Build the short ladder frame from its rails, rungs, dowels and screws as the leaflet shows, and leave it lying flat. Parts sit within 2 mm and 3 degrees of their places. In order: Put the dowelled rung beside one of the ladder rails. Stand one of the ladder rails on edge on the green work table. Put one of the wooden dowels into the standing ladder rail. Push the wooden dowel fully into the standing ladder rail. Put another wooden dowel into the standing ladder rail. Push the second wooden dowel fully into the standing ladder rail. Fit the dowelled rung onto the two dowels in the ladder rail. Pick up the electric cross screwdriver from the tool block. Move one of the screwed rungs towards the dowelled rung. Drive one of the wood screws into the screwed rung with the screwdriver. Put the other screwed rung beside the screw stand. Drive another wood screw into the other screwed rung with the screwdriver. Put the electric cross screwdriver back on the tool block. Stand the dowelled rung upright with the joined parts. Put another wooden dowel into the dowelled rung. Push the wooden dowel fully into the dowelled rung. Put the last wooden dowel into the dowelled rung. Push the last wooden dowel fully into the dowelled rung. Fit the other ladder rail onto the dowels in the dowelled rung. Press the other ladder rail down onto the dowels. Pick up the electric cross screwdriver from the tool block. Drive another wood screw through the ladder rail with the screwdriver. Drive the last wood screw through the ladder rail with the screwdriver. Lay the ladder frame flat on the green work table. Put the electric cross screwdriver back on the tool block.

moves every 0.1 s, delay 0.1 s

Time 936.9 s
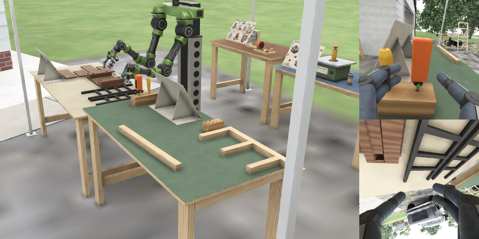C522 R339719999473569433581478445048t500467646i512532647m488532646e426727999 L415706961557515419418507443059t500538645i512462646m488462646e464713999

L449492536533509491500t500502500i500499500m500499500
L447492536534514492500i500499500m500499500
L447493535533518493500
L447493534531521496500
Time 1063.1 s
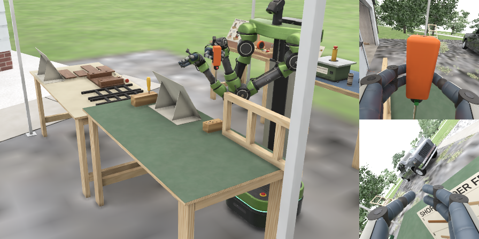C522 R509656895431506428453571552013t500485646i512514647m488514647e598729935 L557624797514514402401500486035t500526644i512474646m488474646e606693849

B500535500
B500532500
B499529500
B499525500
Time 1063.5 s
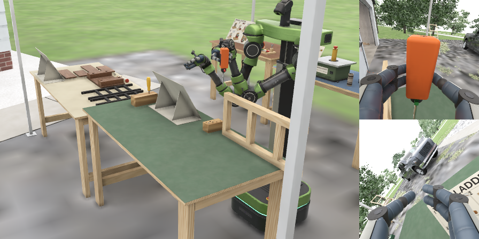C522 R517656883431507428453571552013t500485646i512514647m488514647e606729923 L565624785514514402401500486035t500526644i512474646m488474646e614693837

B500521500
R502499501 B500517500
B500513500
B500509500
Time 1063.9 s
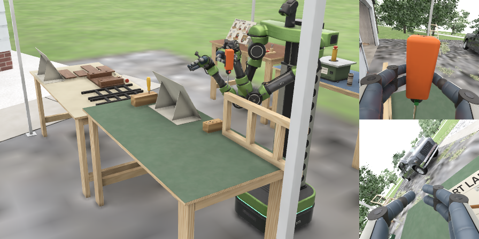C522 R522656876431507428453571552013t500485646i512514647m488514647e610729917 L570624778514514402401500486035t500526644i512474646m488474646e619693831

B500505500
hold
hold
hold
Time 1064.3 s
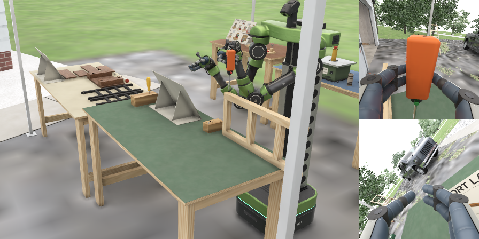C522 R523656874431506428453571552013t500485646i512514647m488514647e611729916 L571624777514514402401500486035t500526644i512474646m488474646e619693830

hold
hold
L499508507501502500500
L495518516501504501500
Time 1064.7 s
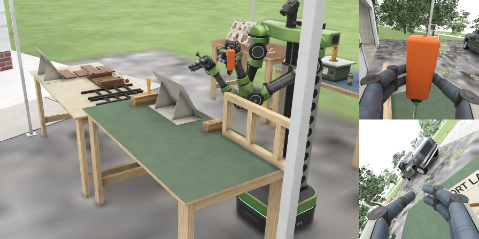C522 R523656874431507428453571552013t500485646i512514647m488514647e611729916 L571625777514514402401500486035t500526644i512474646m488474646e619694830

L490531528502507501500
L487539536501509501500
L485544540501511501500
L484546542500512501500
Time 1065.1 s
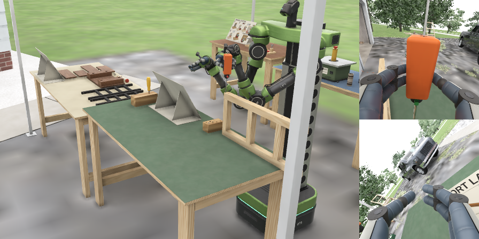C522 R523656875431506428453571552013t500485646i512514647m488514647e610729916 L566635787506515401400499494035t500526644i512474646m488474646e627701835

L484547542500512502500
L484547542499512501500
L484548542499512501500
L484549541499512501500
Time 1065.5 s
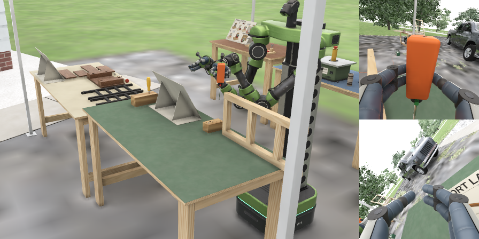C522 R523656875431507428453571552013t500485646i512514647m488514647e610729916 L559652801491515401400498509035t500527644i512474646m488474646e637710839

L485551539499513501500
L487552537498513500500
L489554533499513499500
L490553528499512499500
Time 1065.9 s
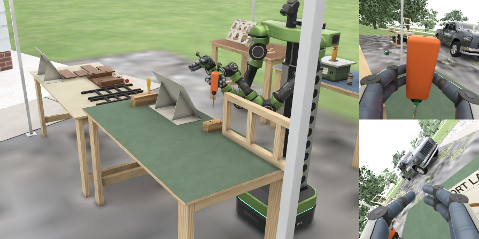C522 R523656875431507428453571552013t500485646i512514647m488514647e610729916 L553670815476513404403498524035t500527644i512474646m488474646e648717840

L492548522500511498500
L495539515500508498500
L498524508
L500511503
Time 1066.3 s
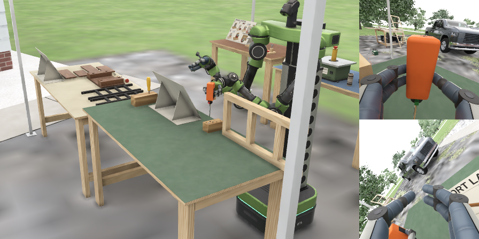C522 R523656875431507428453571552013t500485646i512514647m488514647e610729916 L549686822465513407406500535035t500527645i512474646m488474646e655721838

L501502501500501500500
L502499500
hold
L502499499
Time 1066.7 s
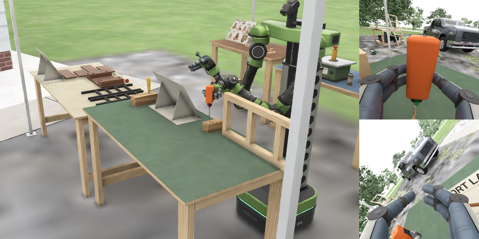C522 R523656875431506428453571552013t500485646i512514647m488514647e610729916 L549688823464513408407500536035t500527645i512474646m488474646e656722838

L502504500
L502509500
L502511500
L501510500
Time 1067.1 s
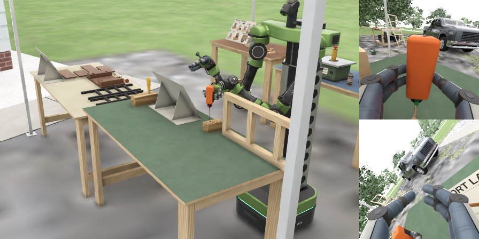C522 R523656875431506428453571552013t500485646i512514647m488514647e610729916 L549690823464514408407500536035t500527645i512474646m488474646e657722838

L501507500
L502506500
L502506500
L502506500
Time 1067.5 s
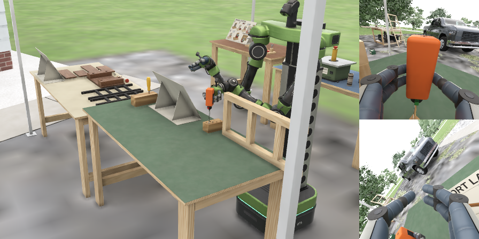C522 R523656875431506428453571552013t500485646i512514647m488514647e610729916 L549693823464513408407500536035t500527645i512474646m488474646e658723837

hold
hold
Lt500467487i500531486m500531486
L501502499501500500500
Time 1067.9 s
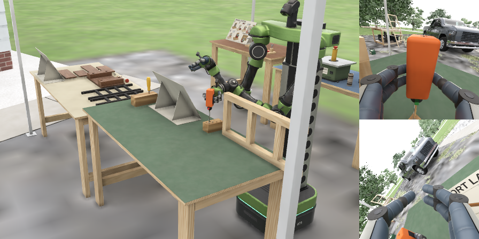C522 R523656875431506428453571552013t500485646i512514647m488514647e611729916 L549694823464513408407500536035t500527645i512475646m488474646e658723837

hold
hold
Lt500464485i500529487m500529487
hold
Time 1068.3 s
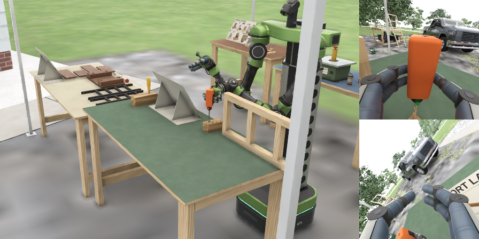C522 R523656875431506428453571552013t500485646i512514647m488514647e610729916 L550694823464513408407500536035t500528645i512476645m488476645e658723837

hold
hold
L501498500
L501494500
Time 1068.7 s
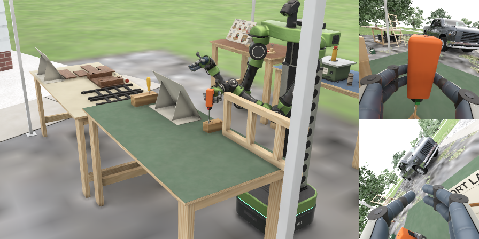C522 R523656875431506428453571552013t500485646i512514647m488514647e610729916 L549694823464513408407500536035t500528645i512476645m488476645e658723837

L501490500
L501486500
L502481500
L502477500
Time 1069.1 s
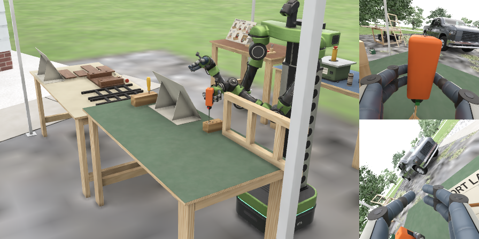C522 R522656875431507428453571552013t500485646i512514647m488514647e610729916 L549692823464514408407500536035t500528645i512476645m488476645e656722838

L502472499
L501471499
L502470499
L502473500
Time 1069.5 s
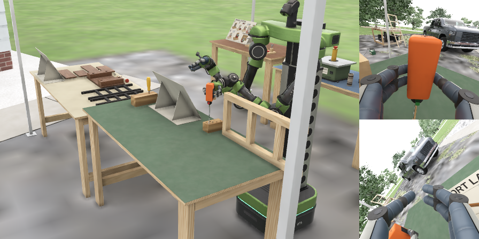C522 R523656875431506428453571552013t500485646i512514647m488514647e610729916 L549683823464514408407500536035t500528645i512476645m488476645e653720839

L502481500
hold
hold
hold
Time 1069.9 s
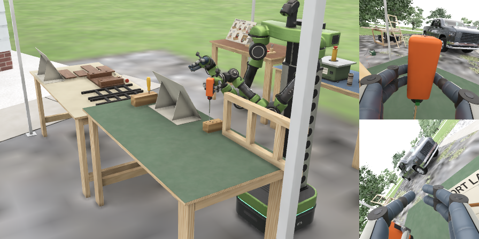C522 R523656875431506428453571552013t500485646i512514647m488514647e610729916 L549677823464514408407500536035t500528645i512476645m488476645e651719840

hold
L504491491500497502500
L508483480499493504500
L513472466499489506500
L516467458499486507500
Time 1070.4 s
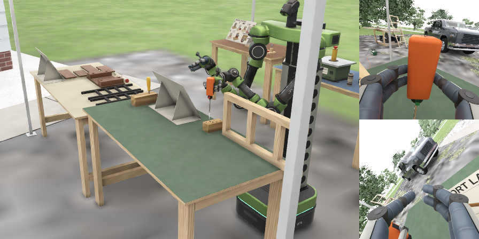C522 R523656875431506428453571552013t500485646i512514647m488514647e610729916 L551674819468512406405498532035t500528645i512476645m488476645e649718839

L519462452499484508500
L522461451499483508500
L524462451500483507500
L526463451500483507500
